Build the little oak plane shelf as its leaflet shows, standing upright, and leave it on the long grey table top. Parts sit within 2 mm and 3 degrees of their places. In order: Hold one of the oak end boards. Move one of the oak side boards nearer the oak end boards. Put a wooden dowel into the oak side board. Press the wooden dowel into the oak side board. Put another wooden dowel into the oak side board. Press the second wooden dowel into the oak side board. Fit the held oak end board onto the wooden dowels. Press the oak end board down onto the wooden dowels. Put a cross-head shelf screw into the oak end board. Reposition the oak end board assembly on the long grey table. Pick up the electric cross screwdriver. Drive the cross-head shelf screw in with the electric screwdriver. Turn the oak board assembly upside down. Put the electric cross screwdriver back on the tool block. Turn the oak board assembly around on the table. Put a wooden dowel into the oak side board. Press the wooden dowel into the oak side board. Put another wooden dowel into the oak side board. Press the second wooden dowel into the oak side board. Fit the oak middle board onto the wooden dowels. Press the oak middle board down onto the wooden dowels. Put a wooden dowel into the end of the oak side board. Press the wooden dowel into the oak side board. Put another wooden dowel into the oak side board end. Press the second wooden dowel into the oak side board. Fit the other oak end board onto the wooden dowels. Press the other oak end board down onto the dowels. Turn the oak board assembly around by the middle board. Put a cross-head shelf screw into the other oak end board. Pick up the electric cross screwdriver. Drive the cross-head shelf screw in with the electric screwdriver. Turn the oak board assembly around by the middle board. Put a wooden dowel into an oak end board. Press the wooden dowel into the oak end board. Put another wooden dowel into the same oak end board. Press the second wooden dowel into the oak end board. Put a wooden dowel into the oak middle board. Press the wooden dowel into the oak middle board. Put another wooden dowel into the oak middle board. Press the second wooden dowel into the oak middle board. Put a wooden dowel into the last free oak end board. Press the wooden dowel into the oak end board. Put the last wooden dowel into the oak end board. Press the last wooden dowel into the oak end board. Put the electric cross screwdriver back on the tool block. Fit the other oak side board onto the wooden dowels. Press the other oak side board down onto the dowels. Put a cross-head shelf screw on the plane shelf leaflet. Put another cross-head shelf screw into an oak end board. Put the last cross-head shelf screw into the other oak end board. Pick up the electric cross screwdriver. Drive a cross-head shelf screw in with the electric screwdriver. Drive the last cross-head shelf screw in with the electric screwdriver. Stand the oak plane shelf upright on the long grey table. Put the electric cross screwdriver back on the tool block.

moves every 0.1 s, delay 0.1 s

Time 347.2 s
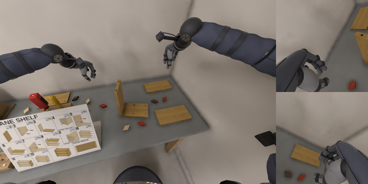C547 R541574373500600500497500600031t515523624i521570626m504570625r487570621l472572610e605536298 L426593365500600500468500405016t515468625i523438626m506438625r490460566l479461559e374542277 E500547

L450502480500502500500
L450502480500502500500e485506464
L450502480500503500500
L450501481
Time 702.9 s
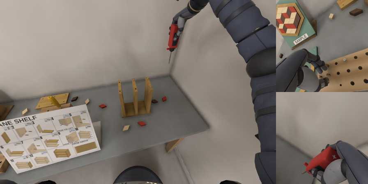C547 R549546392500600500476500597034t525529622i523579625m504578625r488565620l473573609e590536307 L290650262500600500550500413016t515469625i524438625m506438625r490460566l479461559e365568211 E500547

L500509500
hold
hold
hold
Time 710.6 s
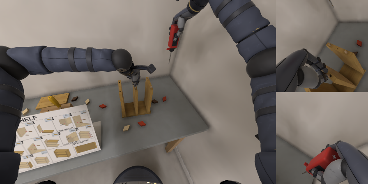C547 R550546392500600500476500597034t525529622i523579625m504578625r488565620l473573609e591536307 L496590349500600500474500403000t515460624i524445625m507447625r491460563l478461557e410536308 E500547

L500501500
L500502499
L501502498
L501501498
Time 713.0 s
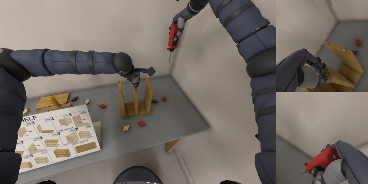C547 R550546392500600500476500597034t525529622i523579625m504578625r488565620l473573609e590536307 L496594348500600500474500403000t515460624i524444626m506447625r490460564l478461557e410537308 E500547

Li500495500m500493500r500500502
Lm500497500
hold
hold
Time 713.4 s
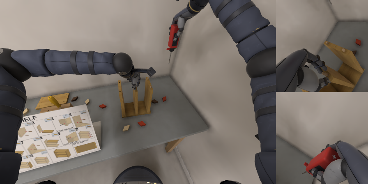C547 R550546392500600500476500597034t525529622i523579625m504578625r488565620l473573609e590536307 L496594348500600500474499403015t515468624i524438625m506437625r490460566l478461559e410537308 E500547

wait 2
L501493502499500500500
L501489505497500501500
L502492509494499502500
L503498510493500502500
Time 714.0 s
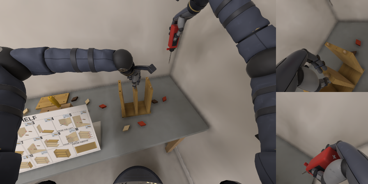C547 R550546392500600500476500597034t525529622i523579625m504578625r488565620l473573609e590536307 L496591349499600497474497403015t515468624i524438625m506437625r490460566l478461559e411536308 E500547

L503502508495500501500
L501506505497500501500
L500508502
L499511500e502502501
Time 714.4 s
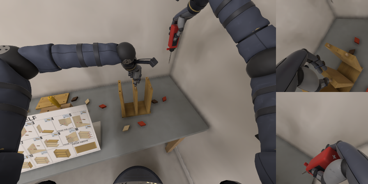C547 R549546392500600500476500597034t525529622i523579625m504578625r488565620l473573609e590536307 L497592353497599489474489404017t515469625i524438625m506437625r490460566l478461559e415537310 E500547

L499513501
L499516501
L499519502
L498521502t501498500
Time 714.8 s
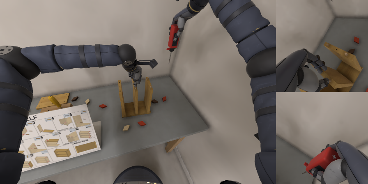C547 R550546392500600500476500597034t525529622i523579625m504578625r488565620l473573609e590536308 L498594354497599489474489404017t514470624i524438625m506437625r490460566l478461559e415537311 E500547

L498523501
L497526502
L497528502t502497501
L497530503
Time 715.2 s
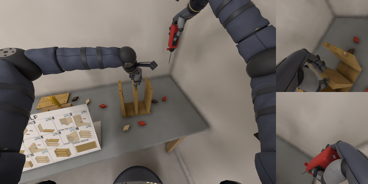C547 R550546392500600501476499597034t525529622i523579625m504578625r488565620l473573609e590536308 L498596354497599489474489404017t514470624i524438625m506437625r490460566l478461559e416539312 E500547

L497529503
Lt503496501
Lt504496501
Lt504495501
Lt505495501
hold
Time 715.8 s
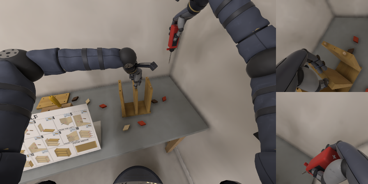C547 R550546392500600501476499597034t525529622i523579625m504578625r488565620l473573609e590536309 L498596355497599489474489404017t513469625i524438625m506437625r490460566l478461559e416539313 E500547

Lt505495500
Lt506495500
hold
L496525503
L497511502
L497495502e498493498
L498475502t504496499e497485496
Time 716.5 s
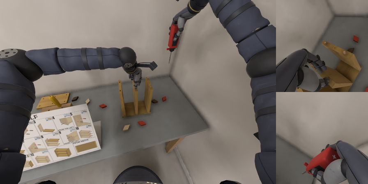C547 R550546392500600501476499597034t525529622i523579625m504578625r488565620l473573609e591536308 L498596354496599488474488404015t516468625i524438625m506437625r490460566l478461559e416539312 E500547

L495460499t502497499e493479493
L476466497503501499500t497502500e477486487
L456480499503502499500t496504500e460498481
L446490503503502499500t496504500e454503476
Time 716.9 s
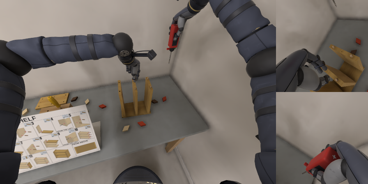C547 R549546392500600500476500597034t525529622i523579625m504578625r488565620l473573609e590536307 L493583353497599490474489404012t519465624i524438625m506437625r490460566l478461559e410532307 E500547

L444494505503503498500e455505473
L446496505503503499500e457509471
L447495503503502499500e462510470
L448495500503502499500e465509468
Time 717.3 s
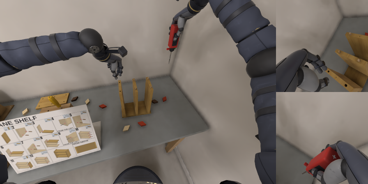C547 R550546391500600500476500597034t525529622i523579625m504578625r488565620l473573609e591536306 L469580355498600495470495405016t515469624i524438625m506437625r490460566l478461559e392535295 E500547

L446495499503502500500e468507466
L445499497502501500500
L446502494
L447504491
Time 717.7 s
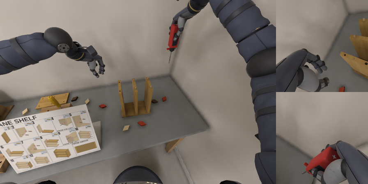C547 R550546392500600500476500597034t525529622i523579625m504578625r488565620l473573609e590536307 L445578355499600499468499405016t515469624i524438625m506437625r490460566l478461559e376539281 E500547

L448505488501499500500
L449506486501498500500
L449507485500498500500
L448508485500498500500
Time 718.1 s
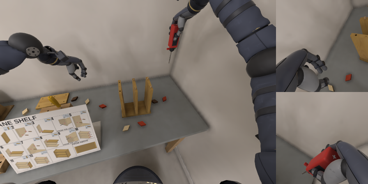C547 R550546392500600500476500597034t525529622i523579625m504578625r488565620l473573609e590536307 L422581351500600500469500405016t515469624i524438625m506437625r490460566l478461559e367545264 E500547

L448508485500498500500
L448507485499498500500
L449507485500497500500
L449508485
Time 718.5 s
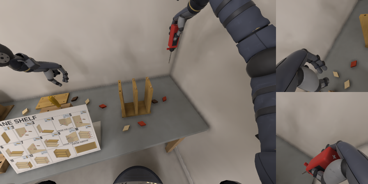C547 R550546392500600500476500597034t525529622i523579625m504578625r488565620l473573609e590536307 L399584344500600500472500404016t515469624i524438625m506437625r490460566l478461559e362549248 E500547

L449507485500498500500
L448507485499498500500
L448508485499498501500
L449507485500498501500
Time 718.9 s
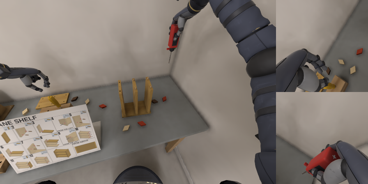C547 R550546392500600500476500597034t525529622i523579625m504578625r488565620l473573609e590536307 L376587338500600500475500403016t515469624i524438625m506437625r490460566l478461559e361552237 E500547

L449507485500497500500
L448508485
L448508485500498500500
Re500501500 L449508485500498500500e500504499
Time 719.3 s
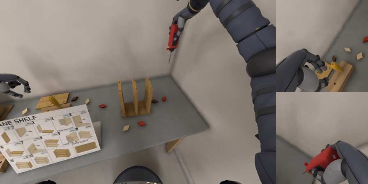C547 R550546392500600500476500597034t525529622i523579625m504578625r488565620l473573609e590536307 L353591331500600500478500402016t515469624i524438625m506437625r490460566l478461559e361552232 E500547

L449508485500497501500
L451509483500496501500
L454515478500495500500
L458520474500492500500
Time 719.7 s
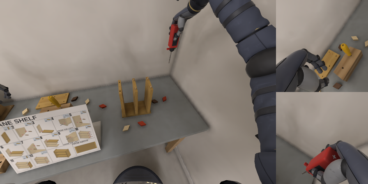C547 R550546392500600500476500597034t525529622i523579625m504578625r488565620l473573609e590536307 L331595324500600500483500402016t515469624i524438625m506437625r490460566l478461559e361553232 E500547

L462525470500489501500
L469529467500487501500
L475532465500486501500
L478533464500485500500e504507476
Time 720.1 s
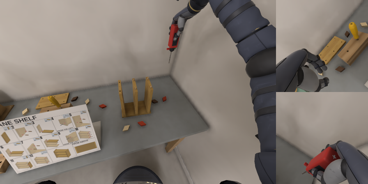C547 R550546392500600500476500597034t525529622i523579625m504578625r488565620l473573609e590536307 L314605311500600500498500400016t515469624i524438625m506437625r490460566l478461559e361554227 E500547

L479533464500484500500e504508478
L479534464501484500500
L478535464501485501500
L478535463500485501500
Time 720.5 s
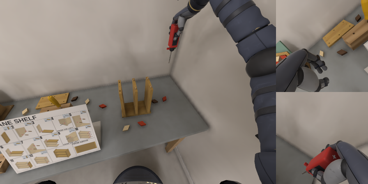C547 R549546392500600500476500597034t525529622i523579625m504578625r488565620l473573609e590536307 L304620296500600500521500402016t515469624i524438625m506437625r490460566l478461559e362556218 E500547

L479533464500484500500
L479533464500484500500
L479533465500485500500
L481530469500487500500
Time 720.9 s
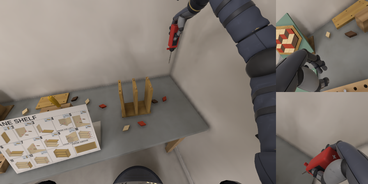C547 R550546392500600500476500597034t525529622i523579625m504578625r488565620l473573609e590536307 L295636280500600500544500410016t515469624i524438625m506437625r490460566l478461559e363559215 E500547

L485523475500489501500
L491513485
hold
hold
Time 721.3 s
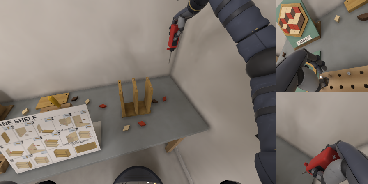C547 R550546392500600500476500597034t525529622i523579625m504578625r488565620l473573609e590536307 L288646269500600500557500418016t515469624i524438625m506437625r490460566l478461559e364564215 E500547

hold
L500507500e502509501
L499514500e506526500
L499515500e509533499
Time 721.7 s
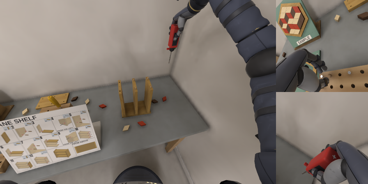C547 R549546392500600500476500597034t525529622i523579625m504578625r488565620l473573609e590536307 L288647269499600500557500418016t515469624i524438625m506437625r490460566l478461559e364566216 E500547

L500514500e508529501
L501509500e505517502
Le503506500
hold
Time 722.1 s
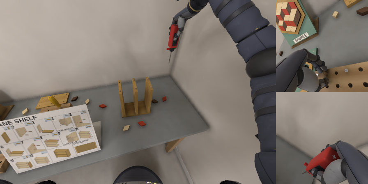C547 R550546392500600500476500597034t525529622i523579625m504578625r488565620l473573609e590536307 L288653269500600500557500418016t515469624i524438625m506437625r490460566l478461559e367578216 E500547

hold
Lt500496500i500505500m500505500
Lt500495500
Lt500495500i500506500m500506500
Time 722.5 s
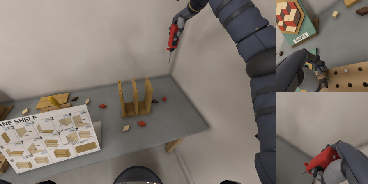C547 R550546392500600500476500597034t525529622i523579625m504578625r488565620l473573609e590536307 L288653269500600500557500418014t515468624i524439626m506438626r490460566l478461559e367578216 E500547

Lt500495500i500506500m500506500
Lt500496500i500506500m500506500
Lt500496500i500505500m500505500
Lt500499499i499502499m500501499
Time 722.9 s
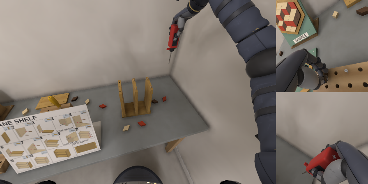C547 R550546392500600500476500597034t525529622i523579625m504578625r488565620l473573609e590536307 L288653269500600500557500418001t515462625i524446626m506446626r490460566l478461559e367578216 E500547

Lt500498499i499502499m500501499r500500499l501500499
Lr500500498
hold
Lr500500498l500500499
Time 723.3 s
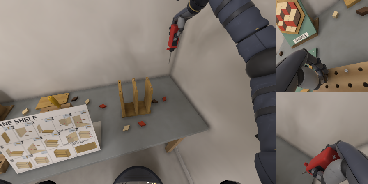C547 R550546392500600500476500597034t525529622i523579625m504578625r488565620l473573609e590536307 L288653269500600500557500418000t515462624i524447626m506447625r490460565l479461559e367578216 E500547

L500499500
L500496500
L500492500
L501490500e501497494
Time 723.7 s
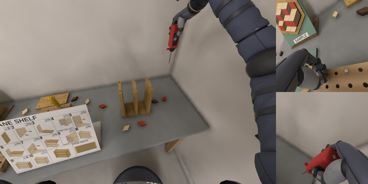C547 R550546392500600500476500597034t525529622i523579625m504578625r488565620l473573609e590536307 L288653269500600500557500418000t515462624i524447626m506447625r490460564l479461558e367578216 E500547

L501489500e501499494
L500485499e500495493
L501480500
L505472508500503500500
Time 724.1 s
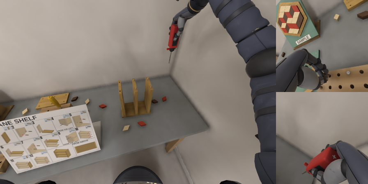C547 R550546392500600500476500597034t525529622i523579625m504578625r488565620l473573609e590536307 L288647269499600500557500418000t515462624i524447626m506447625r490460564l479461558e367576213 E500547

L510465516500507500500
L516464526500511500500
L520466533500514500500
L522467537500516499500
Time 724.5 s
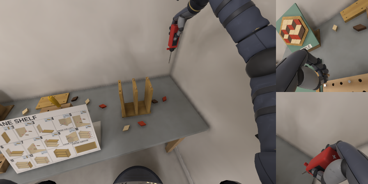C547 R550546392500600500476500597034t525529622i523579625m504578625r488565620l473573609e590536307 L292633276499600500549501413000t515462624i524447626m506447625r490460564l479461558e366569210 E500547

L522468537499516499500
L522468536500516500500
L522468535500516500500
L522468535500516499500
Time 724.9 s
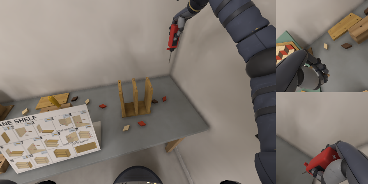C547 R550546392500600500476500597034t525529622i523579625m504578625r488565620l473573609e590536307 L302619293499600500526500404000t515462624i524447626m506447625r490460564l479461558e364564215 E500547

L522467536500516499500
L522468536500515500500
L524469535500515500500
L529471533500514500500
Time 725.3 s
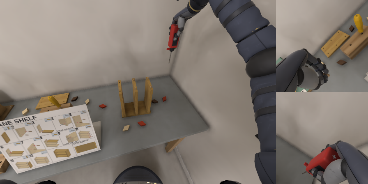C547 R550546392500600500476500597034t525529622i523579625m504578625r488565620l473573609e590536307 L312605309499600500503500400000t515462624i524447626m506447625r490460564l479461558e361559225 E500547

L534474531500512500500
L540479527500509499500
L544484522500506499500
L547489518500504500500
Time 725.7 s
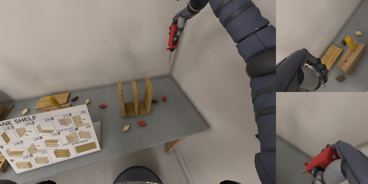C547 R550546392500600500476500597034t525529622i523579625m504578625r488565620l473573609e590536307 L327593323500600500484499401000t515462624i524447626m506447625r490460564l479461558e361554233 E500547

L549491516501502500500
L550492515501502499500
L551493514500502499500
L551494515500502500500
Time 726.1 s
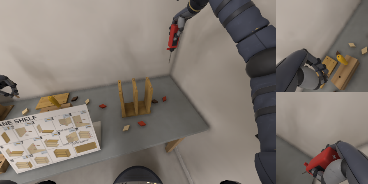C547 R550546392500600500476500597034t525529622i523579625m504578625r488565620l473573609e590536307 L348589331499600500479500402000t515462624i524447626m506447625r490460564l479461558e361554232 E500547

L550493515
L550493515500502499500
L550493515500502499500
L550492515500502500500
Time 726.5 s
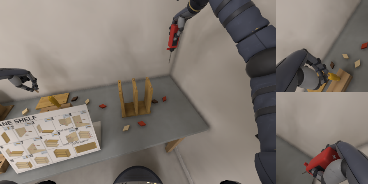C547 R550546392500600500476500597034t525529622i523579625m504578625r488565620l473573609e590536307 L371586337499600500477499403000t515462624i524447626m506447625r490460564l479461558e361552237 E500547

L551493515500502500500e503488522
L551493515e504485524
L550492515501502499500e506484527
L550493514e508483529
